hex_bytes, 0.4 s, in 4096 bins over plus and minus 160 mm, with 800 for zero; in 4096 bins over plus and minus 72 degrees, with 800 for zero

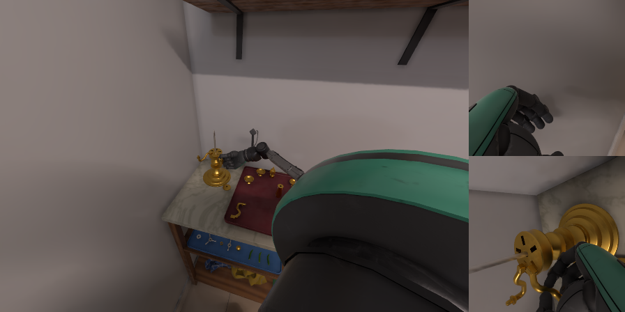R -74 433 597, -98 -1 -19, -12 80 59, 0, tips 18 35 106, 19 54 107, 7 45 63, -10 42 56, -22 42 51. L -346 616 -73, -1 100 -5, 68 -3 -73, 39, tips 15 -20 124, 21 -74 125, 4 -74 126, -12 -75 122, -28 -76 109. Base. Head -46 34. Camera 602, 1 57 82, 100 -1 0

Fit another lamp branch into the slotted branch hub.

8098088DA6E797A7F5FFF800800800800800800800800800800800800800800800800800800800800800982800800800800800800800800800800800800800800800800800800800800
